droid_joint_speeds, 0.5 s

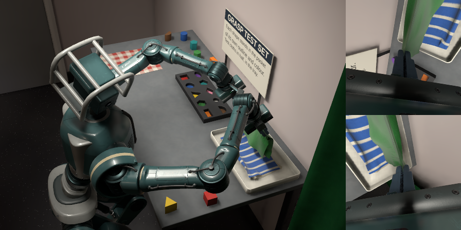R joints 104 33 -86 81 76 -82 -40, 626 -168 206, 53 0 -85, 85 -2 53, 3. L joints 114 12 -102 71 86 -74 -28, 621 29 204, 54 0 -84, -84 -1 -54, 3. Torso joints 267. Base. Camera -75 -1080 1247, 26 71 -66, 94 -34 0

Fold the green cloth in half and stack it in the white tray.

[-0.08, -0.11, -0.06, -0.35, -0.20, 0.35, -0.17, 0.95, -0.15, -0.24, -0.03, -0.50, -0.20, 0.25, -0.17, 0.95, 0.000, 0.000, 0.000, 0.000]
